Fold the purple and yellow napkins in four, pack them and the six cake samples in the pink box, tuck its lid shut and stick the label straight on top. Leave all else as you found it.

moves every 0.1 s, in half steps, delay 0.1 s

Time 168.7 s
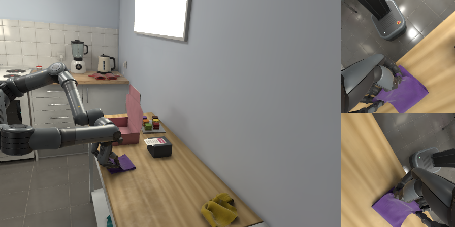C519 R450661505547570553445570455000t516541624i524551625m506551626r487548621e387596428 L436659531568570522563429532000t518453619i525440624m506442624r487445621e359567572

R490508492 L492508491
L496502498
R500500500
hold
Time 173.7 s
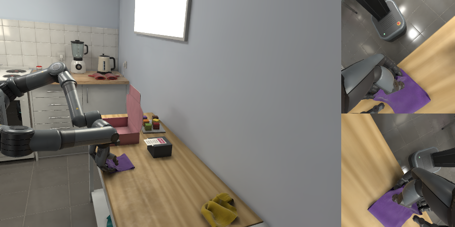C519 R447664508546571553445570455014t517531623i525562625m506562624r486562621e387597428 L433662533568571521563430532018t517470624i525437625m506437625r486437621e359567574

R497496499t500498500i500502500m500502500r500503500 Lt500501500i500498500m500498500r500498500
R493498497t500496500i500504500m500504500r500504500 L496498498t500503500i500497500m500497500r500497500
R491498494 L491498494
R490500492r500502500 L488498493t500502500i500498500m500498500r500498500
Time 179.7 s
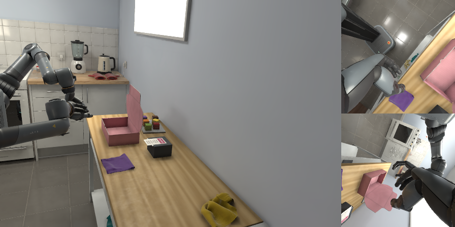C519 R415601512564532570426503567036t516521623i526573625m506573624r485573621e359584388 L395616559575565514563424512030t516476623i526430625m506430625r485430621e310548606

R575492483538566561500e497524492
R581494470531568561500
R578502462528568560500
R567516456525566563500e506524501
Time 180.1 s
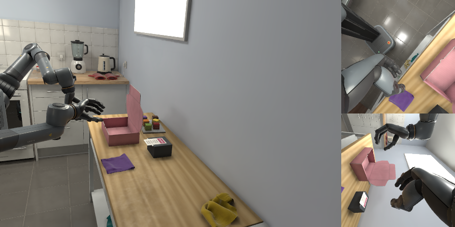C519 R431600507574549545475458587036t516521623i526573625m506573624r485573621e359587387 L395616559575565514563424512030t516476623i526430625m506430625r485430621e310548606

R553532450520564563500e504522499
R537546447515560562500e504514502
R519554446511556560500e504514502
R503560450507552558500e504512502
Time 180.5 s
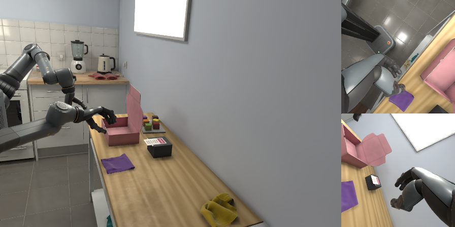C519 R441609495559577522538449577036t516521623i526573625m506573624r485573621e360591387 L395616559575565514563424512030t516476623i526430625m506430625r485430621e310548606

R489562452505546554500e501510502
R480560456500540550500e502514499
R473552460497536545500e504510502
R471546467495532539500e505508504
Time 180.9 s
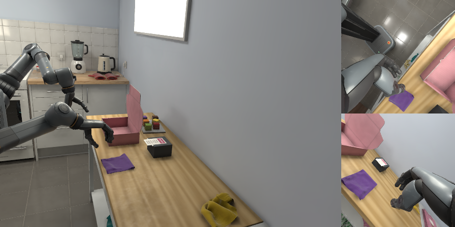C519 R437623484529595509577471557036t516521623i526573625m506573624r485573621e360594387 L395616559575565514563424512030t516476623i526430625m506430625r485430621e310548606

R470540472494526535500e504508502
R470532477496520529500e502504503
R475524481496514522500e500504500
R481516486496510515500e502504503
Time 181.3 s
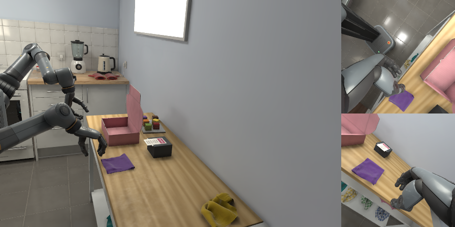C519 R430631478506600502591494542036t516521623i526573625m506573624r485573621e361595387 L395616559575565514563424512030t516476623i526430625m506430625r485430621e310548606

R487508492497506509500e502502503
hold
hold
hold
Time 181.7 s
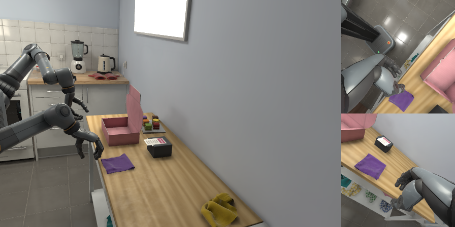C519 R427633477500600500592500538036t516521623i526573625m506573624r485573621e361596387 L395616559575565514563424512030t516476623i526430625m506430625r485430621e310549606

R500500500
B500500499
B500500494
B500500485
B500500473
R501500497 L501500497 B500500463
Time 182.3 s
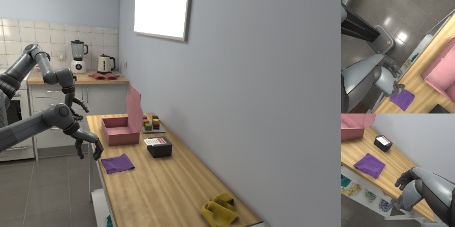C519 R427633474500600500593500537036t516521623i526573625m506573624r485573621e359596386 L396616557575565513564424511030t516476623i526430625m506430625r485430621e312549605

R499500496 B500500454
L501498497 B500500448
R499500498 L501498497 B500500441
R499500498500502500500 B500500435
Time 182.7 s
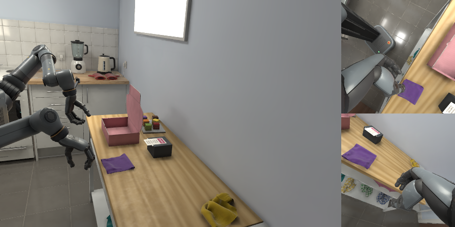C519 R423633455500600500597500524036t516521623i526573625m506573624r485573621e344596377 L403616542576565503565424503030t516476623i526430625m506430625r485430621e326549601

B500500429
B500500425
B500500421
B500500419
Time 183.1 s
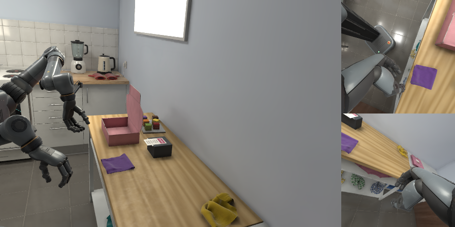C519 R412633427500600500600500503036t516521623i526573625m506573624r485573621e318596367 L410616515575565487564424489030t516476623i526430625m506430625r485430621e347548589

B500500419
B500500420
L500500500500502500500 B500500421
B500500424
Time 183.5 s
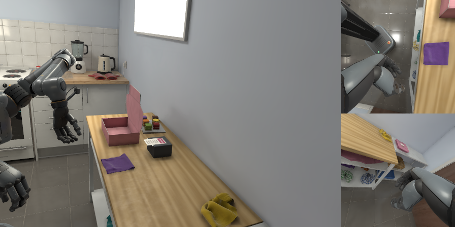C519 R392633398500600500598500478036t516521623i526573625m506573624r485573621e286596363 L412616484570565469559424474030t516476623i526430625m506430625r485430621e369548571

B500500429
B500500435
B500500440
B500500448
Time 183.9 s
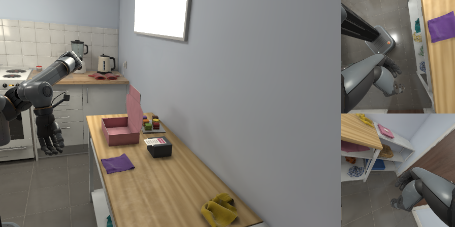C519 R368633377500600500591500458036t516521623i526573625m506573624r485573621e257596365 L406616456561565454552424461030t516476623i526430625m506430625r485430621e383548551

L499500503 B500500456
R501500502 B500500465
B500500474
L501500502 B500500484
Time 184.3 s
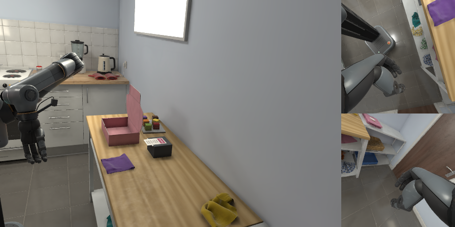C519 R350633366500600500584500445036t516521623i526573625m506573624r485573621e239596370 L400616440554565446546424454030t516476623i526430625m506430625r485430621e390549536

R504498502500498500500 L502500503500498500500 B500500493
B506500499
B516500501
B528500501
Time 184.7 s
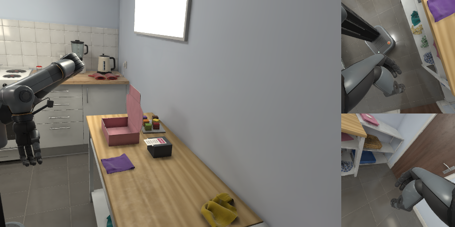C519 R347632364500600500583500444036t516521623i526573625m506573624r485573621e236596371 L398616436553565445545424453030t516476623i526430625m506430625r485430621e392549533

B539500501
B549500501
B557500501
B561500500
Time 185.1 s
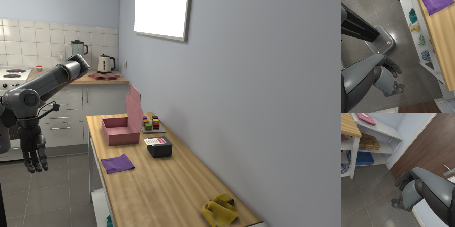C519 R359633352500600500583500444036t516521623i526573625m506573624r485573621e248596360 L410616425553565445545424454030t516476623i526430625m506430625r485430621e403549521

B563500500
B563500500
B561500500
B556500500
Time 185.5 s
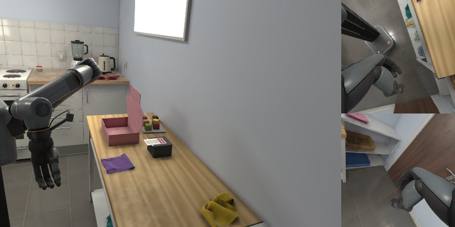C519 R378633333500600500583500444036t516521623i526573625m506573624r485573621e267596340 L429616405553565445545424454030t516476623i526430625m506430625r485430621e422549502

B548500500
B539500501
B528500501
B516500500
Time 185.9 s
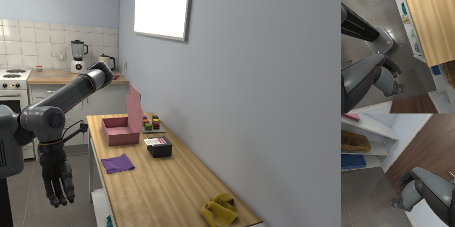C519 R394633317500600500583500444036t516521623i526573625m506573624r485573621e282596324 L445616389553565445545424453030t516476623i526430625m506430625r485430621e437549486

B506500501
B502500506
R497498502 B504500514
B508500524
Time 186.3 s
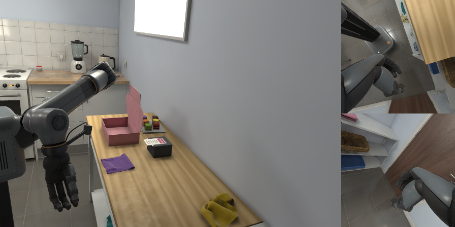C519 R397633314500600500583500444036t516521623i526573625m506573624r485573621e286596321 L448616387553565445545424454030t516476623i526430625m506430625r485430621e440549484

R506504498 B511500533
B514501540
L501500502 B517501547
B519501553
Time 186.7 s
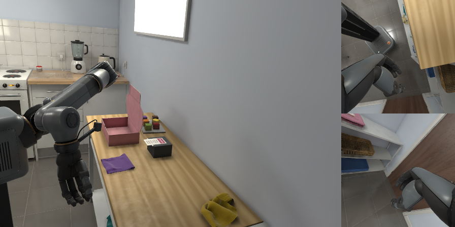C519 R413633318500600500588500452036t516521623i526573625m506573624r485573621e301596314 L456616395558565451549424458030t516476623i526430625m506430625r485430621e439549490

L501500502 B521501558
R503500501 B523501564
B525502570
B527502575
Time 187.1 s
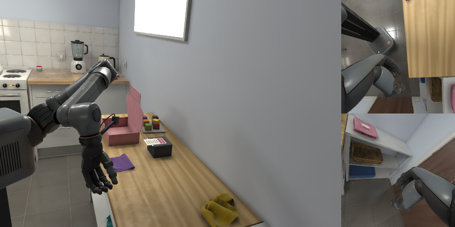C519 R440633328500600500595500468036t516521623i526573625m506573624r485573621e331596304 L469616411566565461556424467030t516476623i526430625m506430625r485430621e437549502

L502500503 B528502577
B528502578
B529502581
R499498503 B529503582
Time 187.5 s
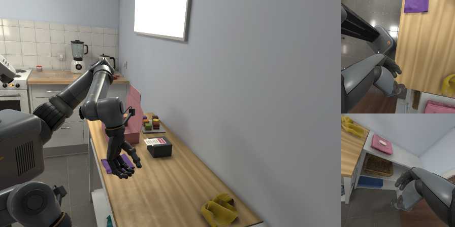C519 R474633348500600500600500491036t516521623i526573625m506573624r485573621e374596300 L483616437573565478562424481030t516476623i526430625m506430625r485430621e429549518

B529503582
B529503579
B528502575
B527502573
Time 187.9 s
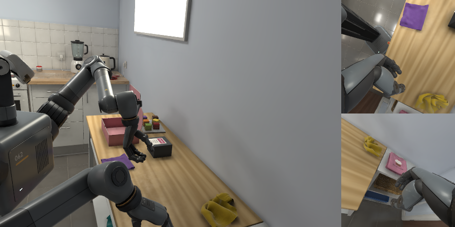C519 R504633379500600500599500517036t516521623i526573625m506573624r485573621e419596307 L490616467576565497565424498030t516476623i526430625m506430625r485430621e418549531

B526502571
B524502568
L498500501 B522502563
B520502556
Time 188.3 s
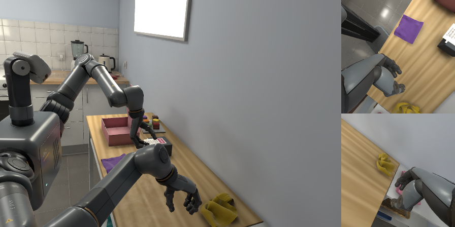C519 R523633411500600500593500538036t516521623i526573625m506573624r485573621e456596322 L490616493575565514564424512030t516476623i526430625m506430625r485430621e405549541

R498498497 B518502549
B516501542
L501500497 B513501535
R499500498 B510501528
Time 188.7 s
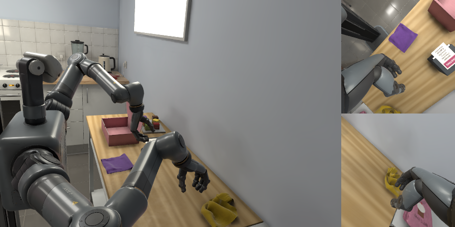C519 R532633436500600500585500552036t516521623i526573625m506573624r485573621e479596337 L487616512572565525561424522030t516476623i526430625m506430625r485430621e395549546

B507501521
B504501513
R499500496 L501498497
hold
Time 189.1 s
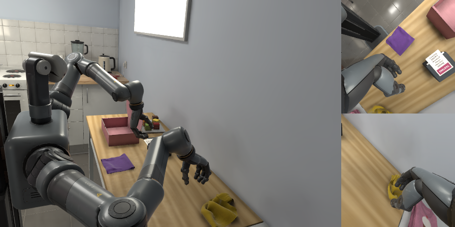C519 R534633446500600500582500557036t516521623i526573625m506573624r485573621e488596345 L485616520570565530559424526030t516476623i526430625m506430625r485430621e392549547

hold
hold
hold
R512504504502486499500i500501500m500501500 B500500500
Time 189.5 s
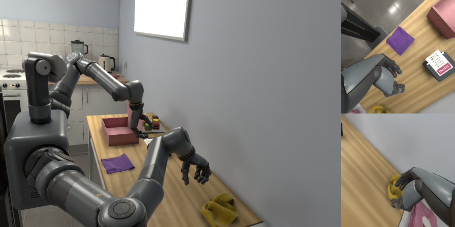C519 R534633446500600500582500557036t516521623i526573625m506573624r485573621e488596344 L485616519570565530559424526030t516476623i526430625m506430625r485430621e392549547

R526508507502474499500t500499500r500501500
R532510505502470499500
R532512508503470498500i500501500m500501500
R530512509503468498500
